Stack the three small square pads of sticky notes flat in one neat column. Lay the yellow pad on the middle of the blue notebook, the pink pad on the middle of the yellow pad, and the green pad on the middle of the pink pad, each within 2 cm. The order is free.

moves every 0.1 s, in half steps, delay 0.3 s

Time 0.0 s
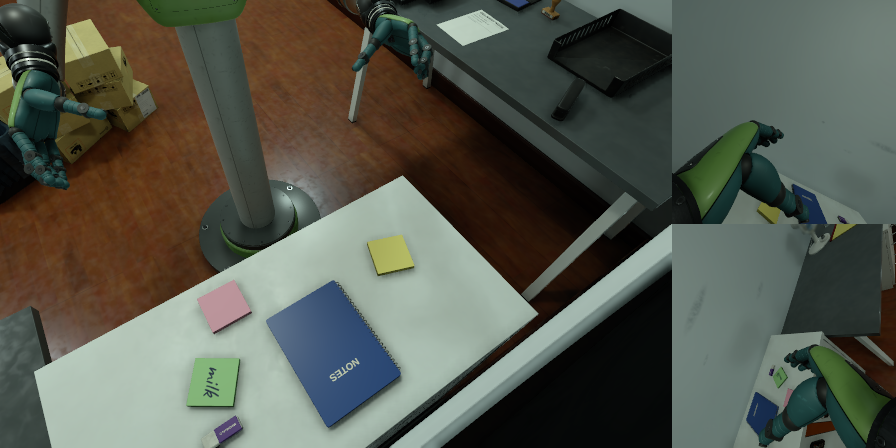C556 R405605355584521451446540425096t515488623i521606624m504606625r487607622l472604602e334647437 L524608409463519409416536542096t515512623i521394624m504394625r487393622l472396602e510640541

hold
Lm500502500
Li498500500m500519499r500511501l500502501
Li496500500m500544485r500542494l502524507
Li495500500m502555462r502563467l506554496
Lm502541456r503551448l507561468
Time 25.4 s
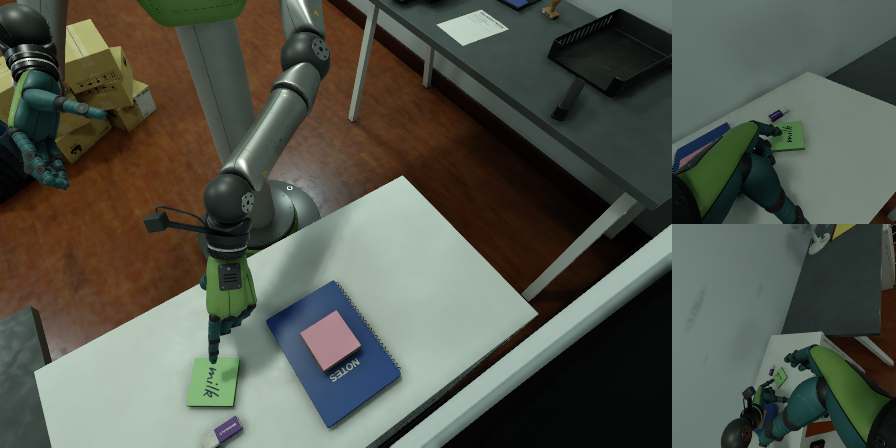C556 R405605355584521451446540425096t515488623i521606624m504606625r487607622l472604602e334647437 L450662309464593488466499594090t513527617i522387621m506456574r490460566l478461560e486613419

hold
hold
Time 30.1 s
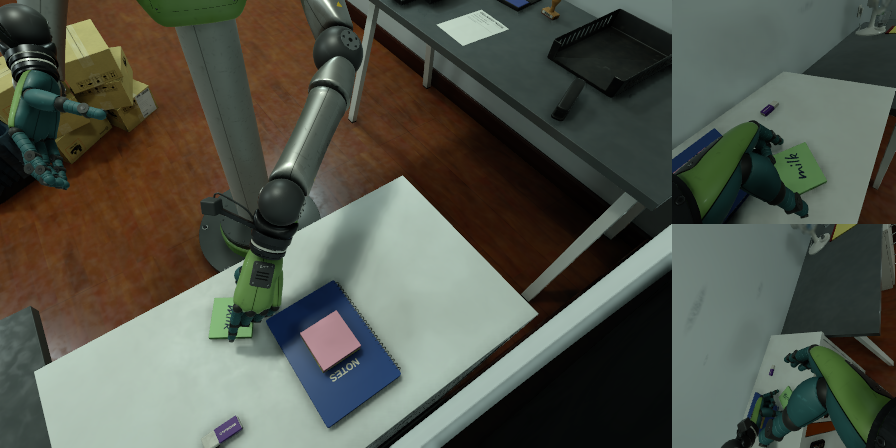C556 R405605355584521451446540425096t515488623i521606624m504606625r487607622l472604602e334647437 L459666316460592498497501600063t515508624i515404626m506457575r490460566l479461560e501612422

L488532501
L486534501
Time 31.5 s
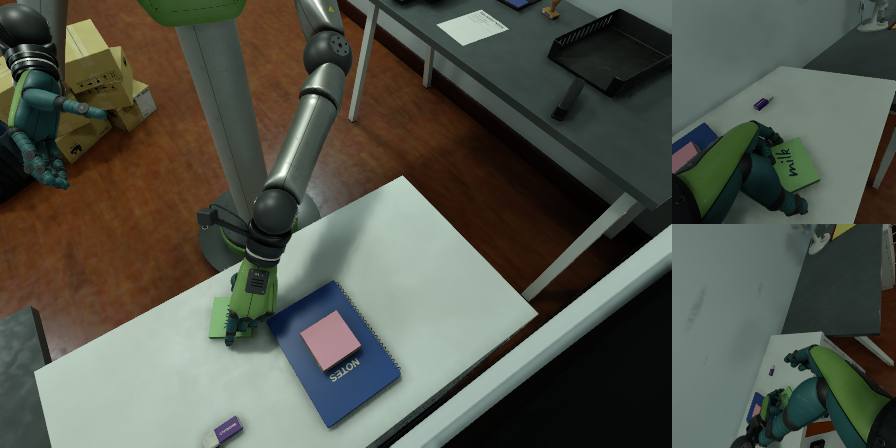C556 R405605355584521451446540425096t515488623i521606624m504606625r487607622l472604602e334647437 L456673316460592498496501600053t516501624i515408625m506456575r490460566l479461560e497614422

Lt500481500i501518500
Lm500500497r500500497
L500500500t500480499i501518499m500500497r500500497l501500498
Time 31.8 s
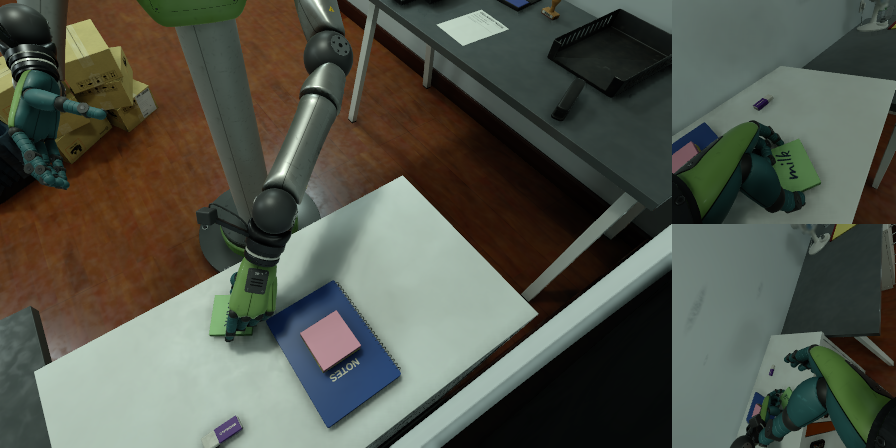C556 R405605355584521451446540425096t515488623i521606624m504606625r487607622l472604602e334647437 L456673316460592498496501600049t516497624i515410625m506456574r490460566l479461559e497614422

L500484500m500500497l501499498
L504462499500498500500m500500497r500500497l501499498
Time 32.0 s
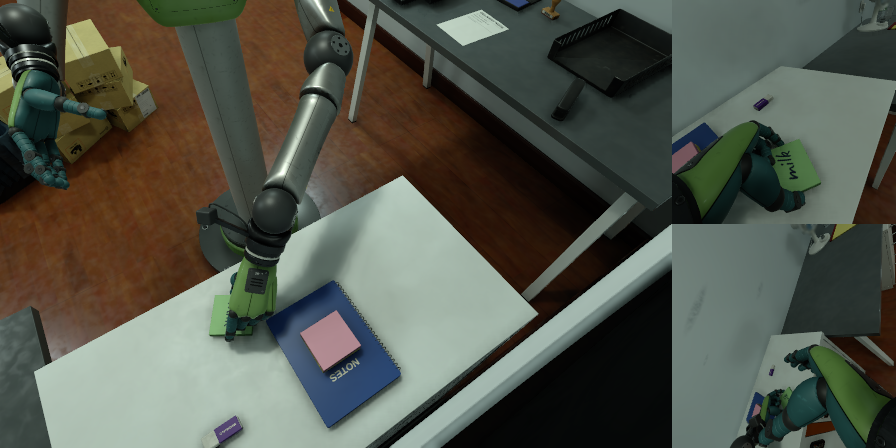C556 R405605355584521451446540425096t515488623i521606624m504606625r487607622l472604602e334647437 L456673316460592498496501600048t516497624i515411626m506456572r490460564l479460557e497614422

L516436496500490500500m500500497r500500497l500500498
L533426491500480500500e547470501
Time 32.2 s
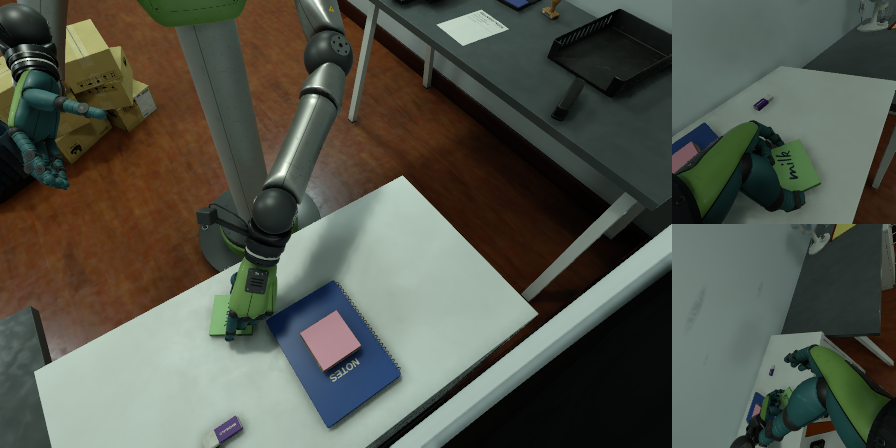C556 R405605355584521451446540425096t515488623i521606624m504606625r487607622l472604602e334647437 L456673316460592498496501600048t516496624i515411626m506456570r490460562l479460556e498614422

L560440484500472500500m500500497r500499497l500500498
L582464478500466500500
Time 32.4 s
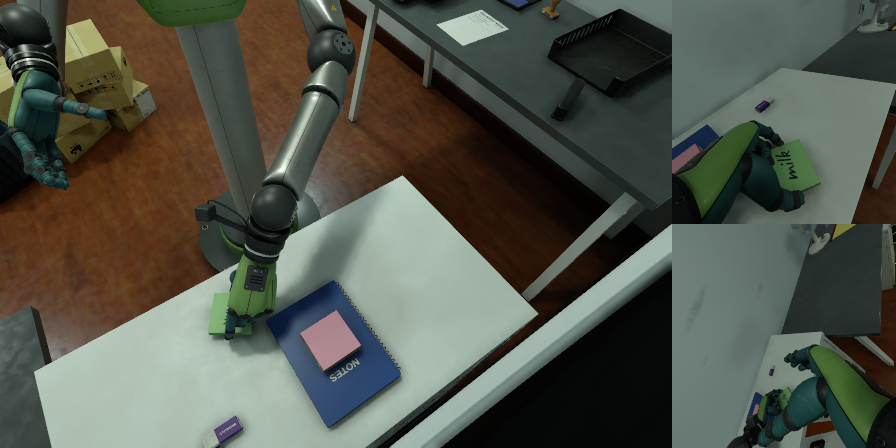C556 R405605355584521451447540425096t515488623i521606624m504606625r487607622l472604602e334647437 L457668316460592497495501600047t515496624i515411625m506456568r490460560l479460555e501612422

L591486476500462500500m500500497l500499498
L597496474500462500500
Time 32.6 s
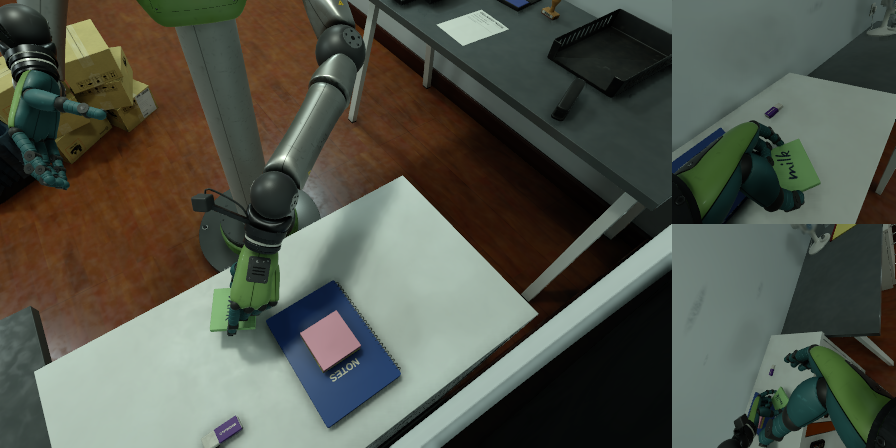C556 R405605355584521451447540425096t515488623i521606624m504606625r487607622l472604602e334647437 L461659315461592493486501599047t515496624i515411625m506456567r490460559l479460554e506609423

L597502474500462500500t501481500m500499498r500499499l500499499
L593506475499466498500
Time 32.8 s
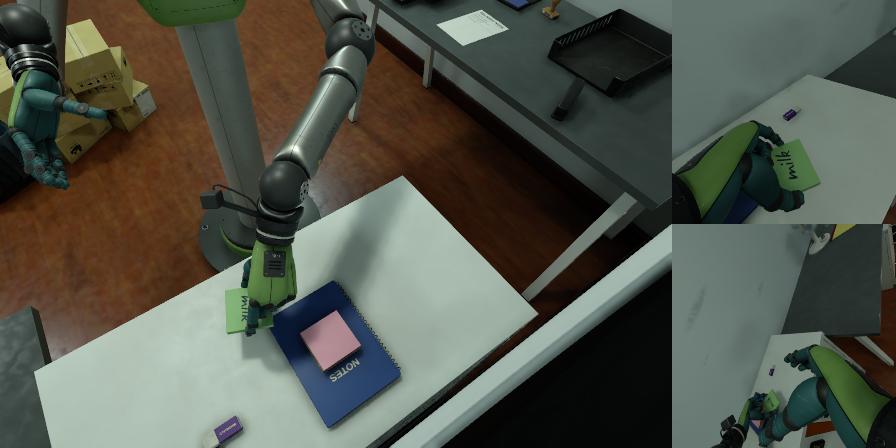C556 R405605355584521451447540425096t515488623i521606624m504606625r487607622l472604602e334647437 L471656312462592488473501596047t515496624i515411625m506456565r490460557l479460552e509608423

L581510479499476498500
L563510482500488500500r499498499
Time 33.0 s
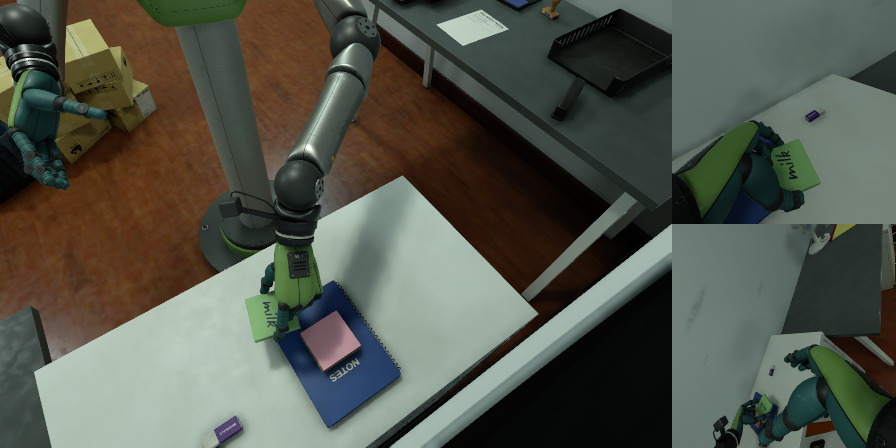C556 R405605355584521451446540425096t515488623i521606624m504606625r487607622l472604602e334647437 L482656309464592483459501591047t515496624i515411625m506456563r490459557l478459552e510607423

L542510487
L524506493
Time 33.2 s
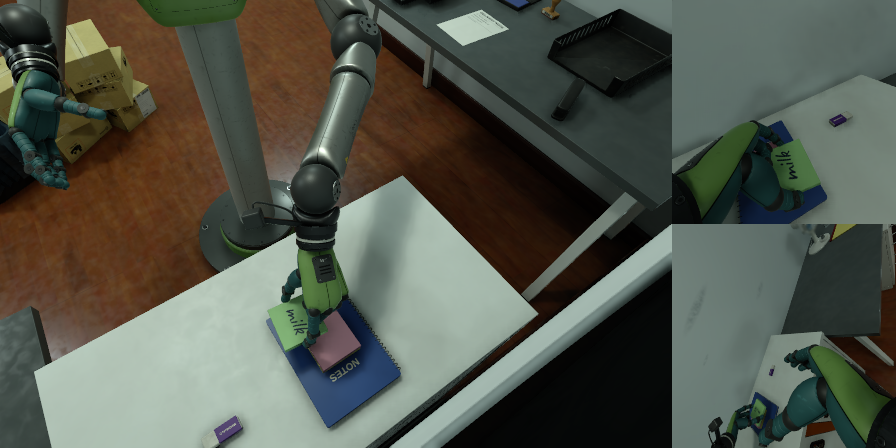C556 R405605355584521451446540425096t515488623i521606624m504606625r487607622l472604602e334647437 L492657307466592478448501586048t515496625i515411625m506455563r490459556l478459551e509606423

L510502497499498498500
hold
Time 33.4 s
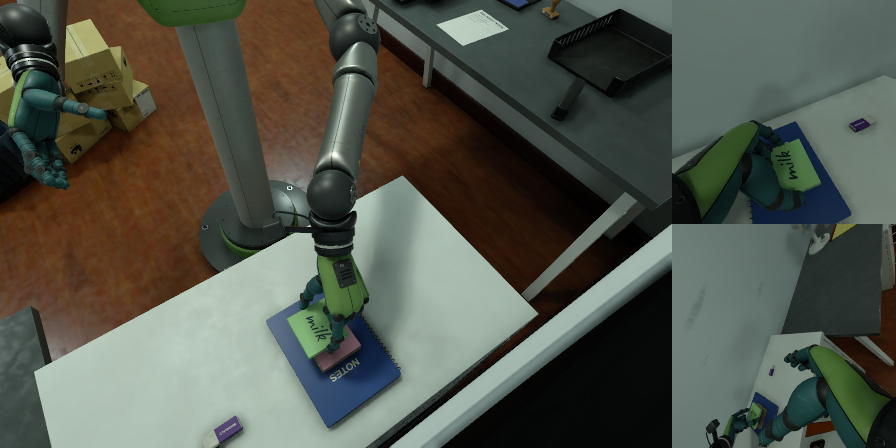C556 R406605355584521451446540425096t515488623i521606624m504606625r487607622l472604602e335647437 L498658305467592478446501584048t515496625i515411625m506455563r490458556l478459551e508605421

hold
hold
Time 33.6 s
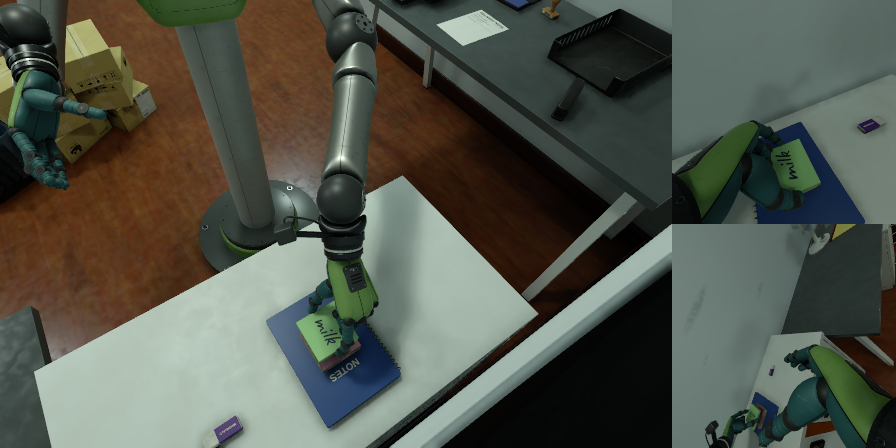C556 R405605355584521451446540425096t515488623i521606624m504606625r487607622l472604602e335647437 L501659305467592477445501584048t515496625i515411625m506455563r490457556l478458551e508605421

L502514496500498500500
L504528492500496500500
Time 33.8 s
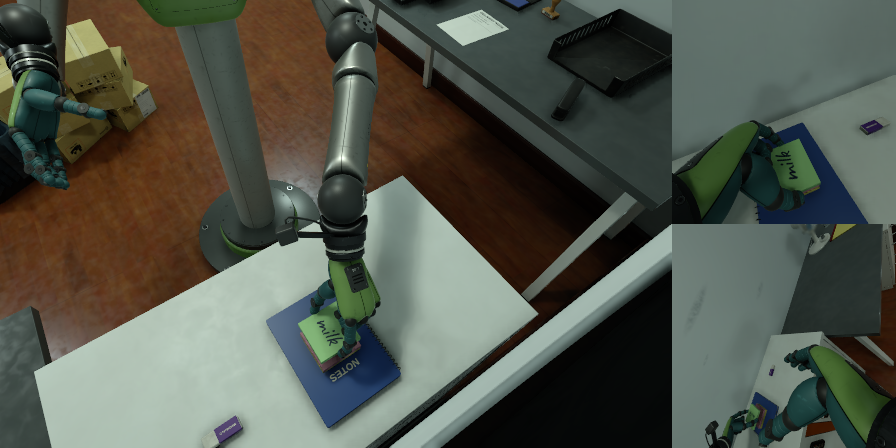C556 R405605355584521451446540425096t515488623i521606624m504606625r487607622l472604602e335647437 L500659305467592477445501583048t515496625i515411625m506455563r490457556l478458551e508605421

L503530493500496500500
L502524496
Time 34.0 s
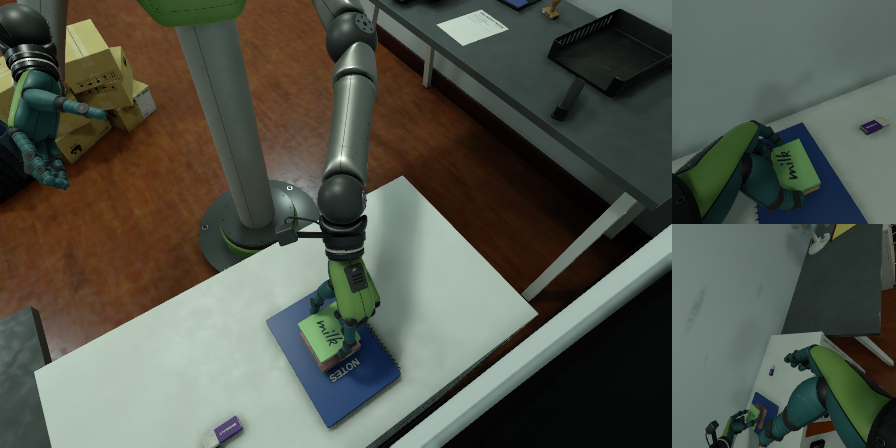C556 R406605355584521451446540425096t515488623i521606624m504606625r487607622l472604602e334647437 L501659304468592477445502583048t515496625i515411625m506455563r490457556l478458551e506605421

L500516500t502481499
hold
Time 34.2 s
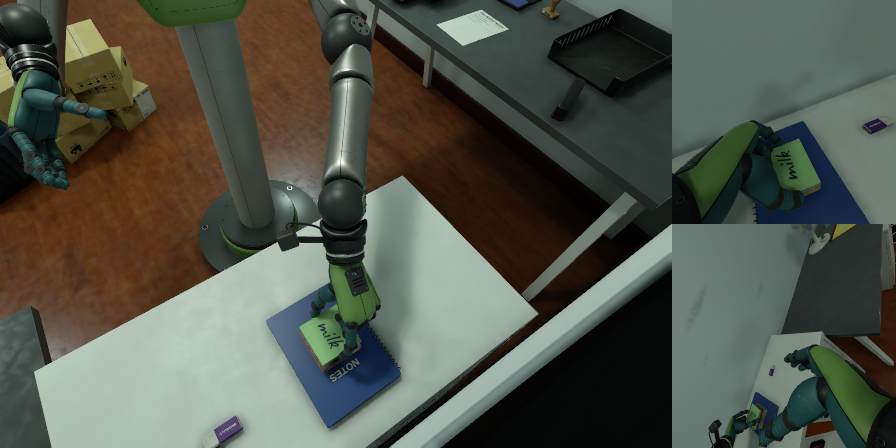C556 R405605355584521451446540425096t515488623i521606624m504606625r487607622l472604602e335647437 L501663304468592476443501582048t515496625i515411625m506455563r490457556l478458551e503605420

L500506500
hold
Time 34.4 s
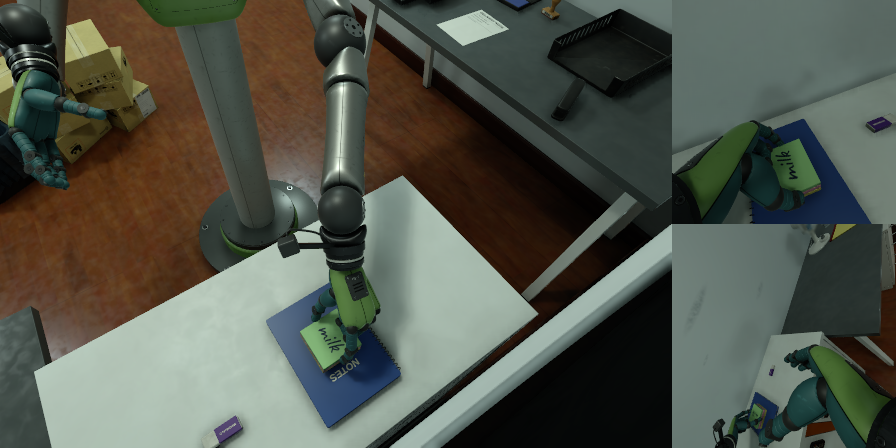C556 R405605355584521451446540425096t515488623i521606624m504606625r487607622l472604602e335647437 L501665303468592476443501582048t516496625i515411625m506455563r490457556l478458551e502605419

hold
L498502501t501485500i501513500
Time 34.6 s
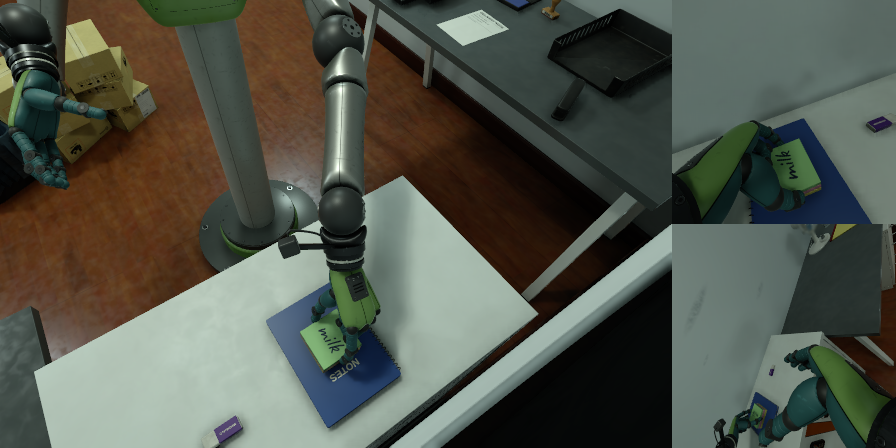C556 R406605355584521451446540425096t515488623i521606624m504606625r487607622l472604602e335647437 L501665303468592476443501582048t516496624i515411625m506455563r490457556l478458551e501605419

L498500501t500495500i500504500
Lt500501500i500499500
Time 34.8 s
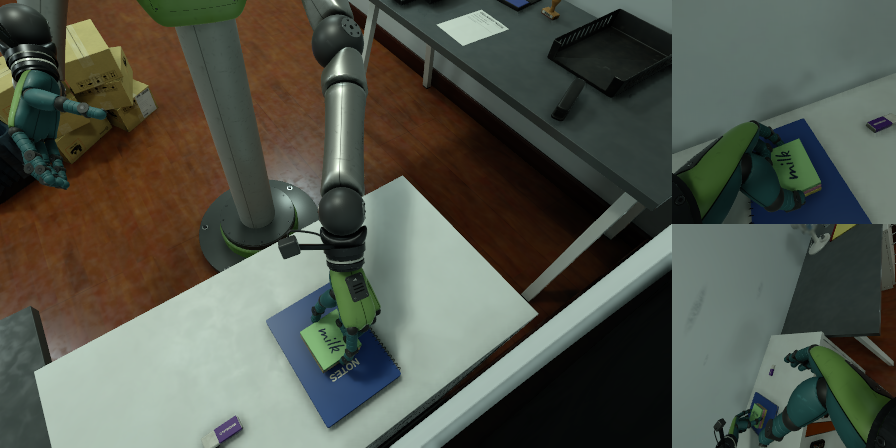C556 R405605355584521451446540425096t515488623i521606624m504606625r487607622l472604602e334647437 L501665303468592476443501582048t516497624i515411625m506455563r490457556l478458551e501605419

Lt500502500i500499500
Lt500502500i500499500
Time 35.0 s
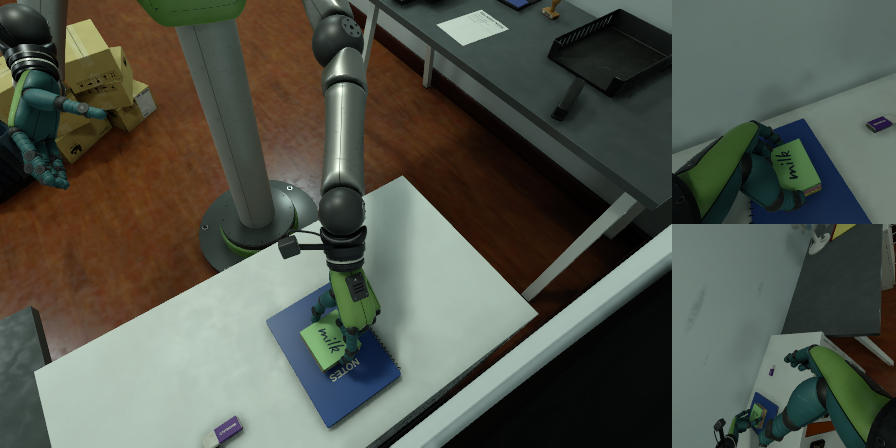C556 R405605355584521451446540425096t515488623i521606624m504606625r487607622l472604602e334647437 L501665303468592476443501582048t516497624i515411625m506455563r490457556l478458551e502605419

Lt500502500i500498500
Lt500505500i500495500m500500502r500501501l500501501
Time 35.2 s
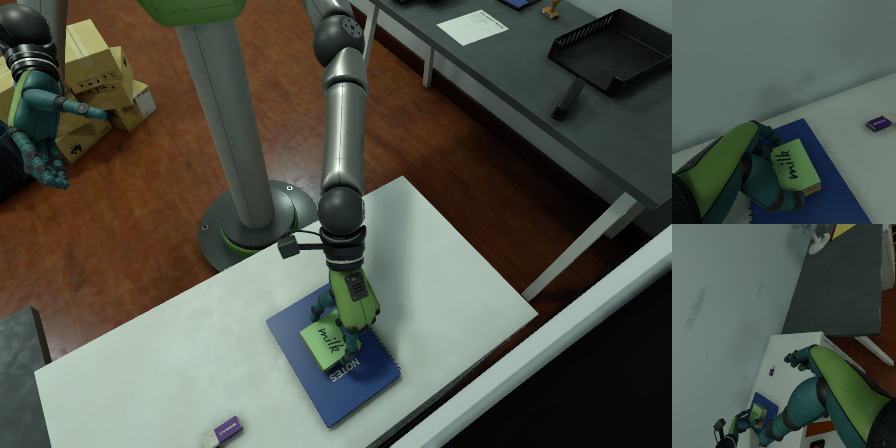C556 R405605355584521451446540425096t515488623i521606624m504606625r487607622l472604602e334647437 L501665303468592476443501582052t516499624i515408625m506455563r490457556l478458551e502605419

Lt499510500i500491500m500501506r500501502l500501504
Lt499512499i500488499r500502506l500501503
L500490500m500500506r500501504l501501505
L500472500m500500506r501503504l501501504
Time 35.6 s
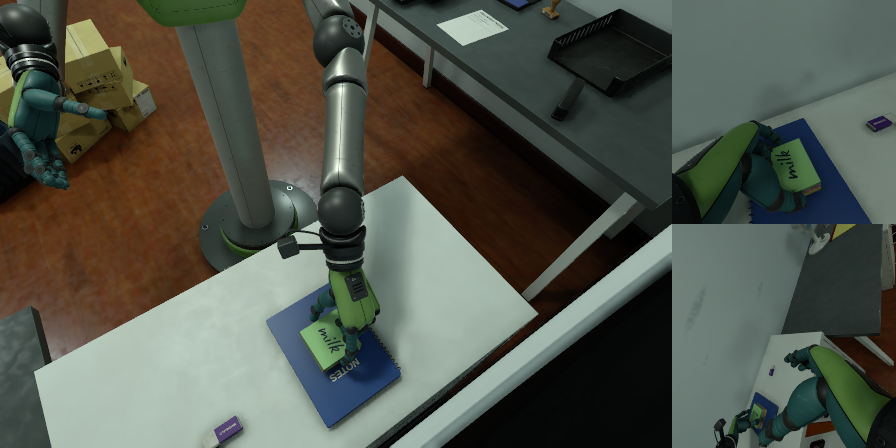C556 R405605355584521451446540425096t515488623i521606624m504606625r487607622l472604602e334647437 L501665303468592476443501582057t516502624i515405625m506455564r490458556l478459552e502605419

L500450507r500502503l501501504e543488511
L499430523m500500503r500501503e571486523
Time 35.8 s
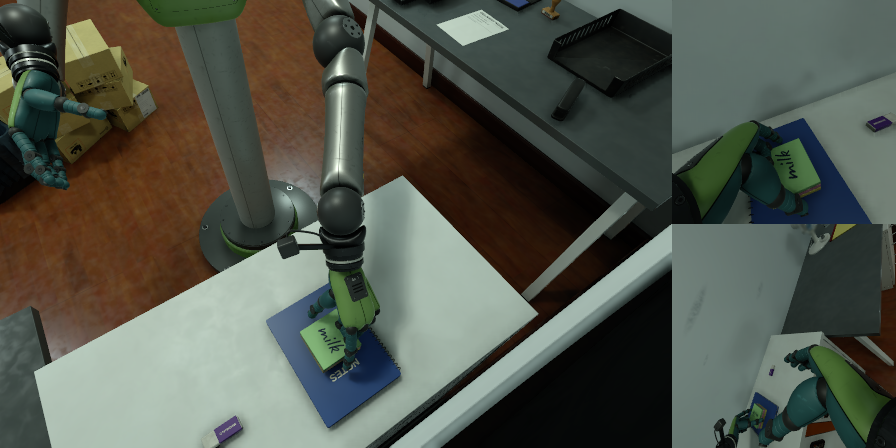C556 R405605355584521451446540425096t515488623i521606624m504606625r487607622l472604602e334647437 L501665303468592476443501582069t515510624i515396624m506456568r490459560l478460554e502605419

L497422544
L494420563l500500501
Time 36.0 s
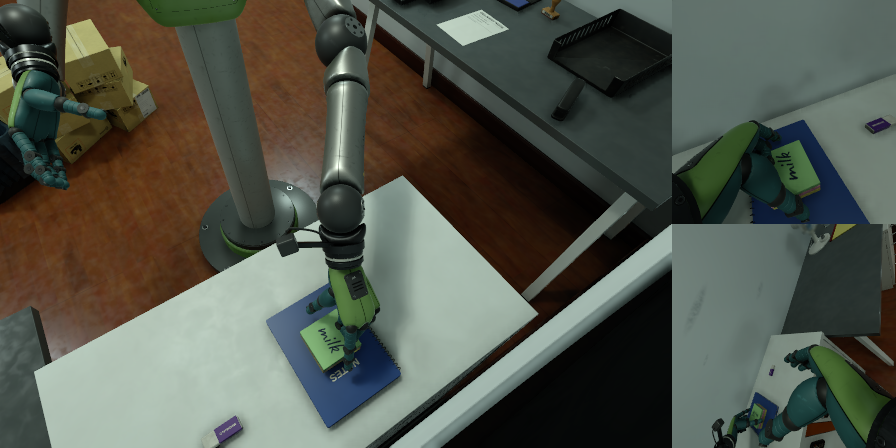C556 R405605355584521451447540425096t515488623i521606624m504606625r487607622l472604602e334647437 L501661303468592476443501582071t515512623i515396624m506456572r490461562l478461557e507604421

L492430575501500502500r500499501
L492438577r500499501
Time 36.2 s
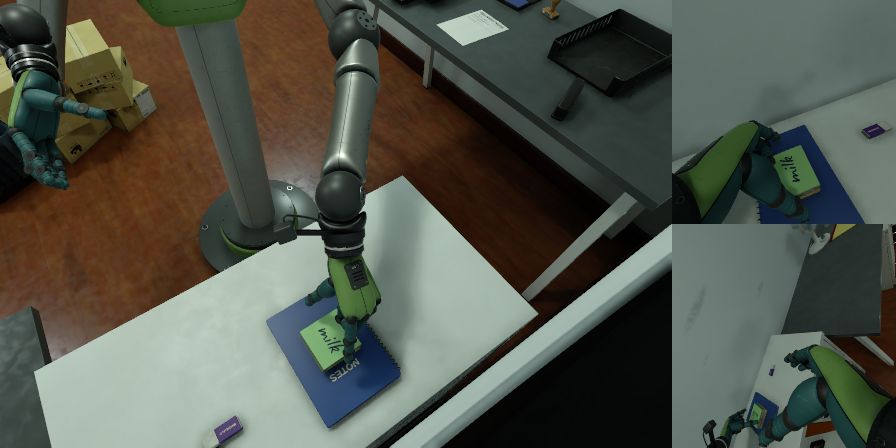C556 R405605355584521451447540425096t515488623i521606624m504606625r487607622l472604602e334647437 L501652307468592476443502582071t515512623i515396624m506456574r490461564l479461559e516603425

L491450570r500499501
L494462553
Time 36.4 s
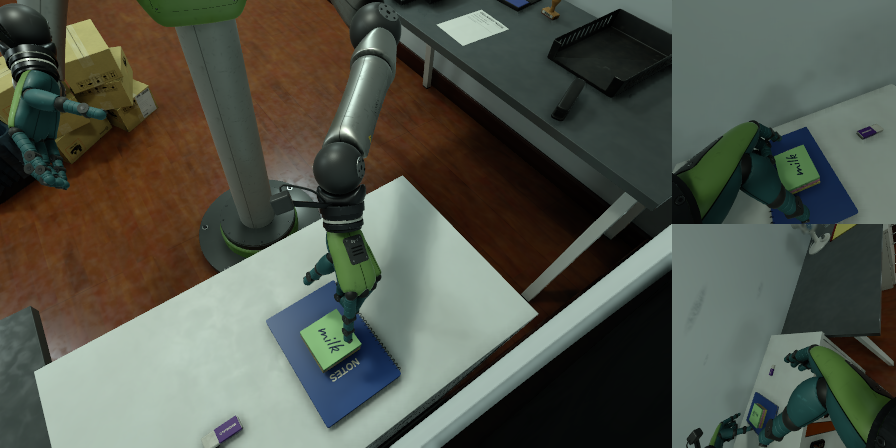C556 R405605355584521451447540425096t515488623i521606624m504606625r487607622l472604602e334647437 L500644314468592475443502582071t515512623i515396624m506456574r490461564l478461559e525603430

L498478531r500500501
L499492513
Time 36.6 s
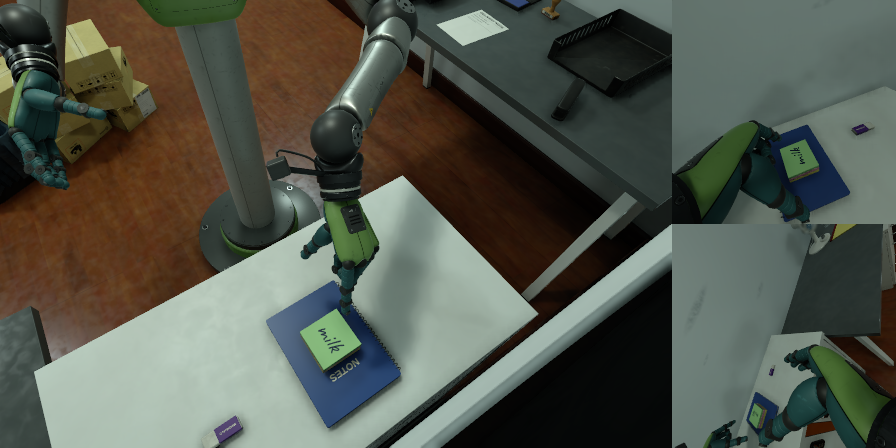C556 R405605355584521451447540425096t515488623i521606624m504606625r487607622l472604602e334647437 L499638322468592476442502582071t515512623i515396624m506456574r490460565l478461560e531603435

L500498503
hold
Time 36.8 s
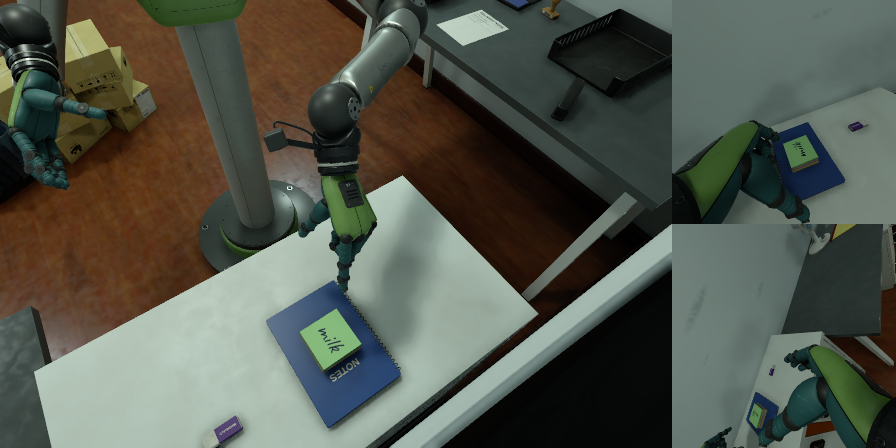C556 R405605355584521451447540425096t515488623i521606624m504606625r487607622l472604602e334647437 L498634327468592476442502582071t515512623i515396624m506456574r490460565l478461560e534603438

hold
hold
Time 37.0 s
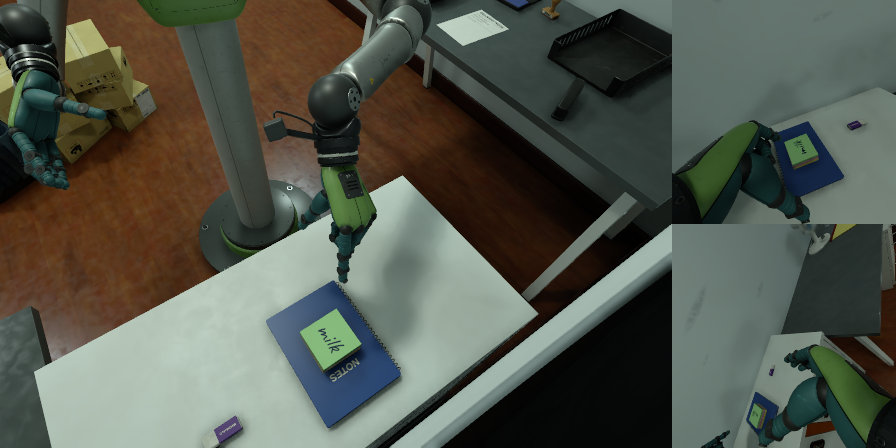C556 R405605355584521451446540425096t515488623i521606624m504606625r487607622l472604602e334647437 L498633328468592476443501582071t515512623i515396624m506456574r490460566l478461560e534603438

hold
hold
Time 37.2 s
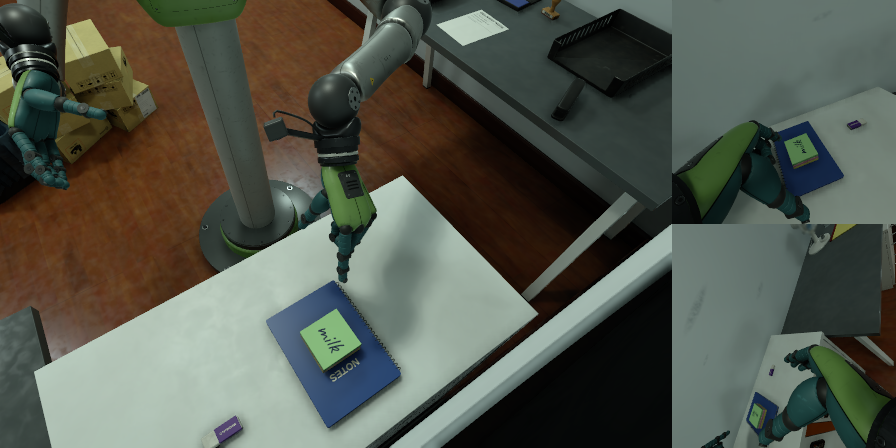C556 R405605355584521451446540425096t515488623i521606624m504606625r487607622l472604602e334647437 L498633328468592476443501582071t515512623i515396624m506456574r490460566l478461560e534603438

hold
hold
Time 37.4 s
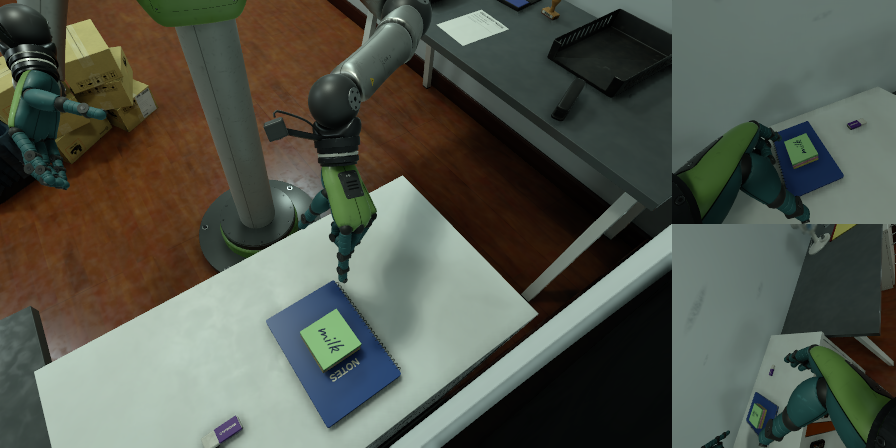C556 R405605355584521451446540425096t515488623i521606624m504606625r487607622l472604602e334647437 L498633328468592476443501582071t515512623i515396624m506456574r490460566l478461560e534603438

hold
hold
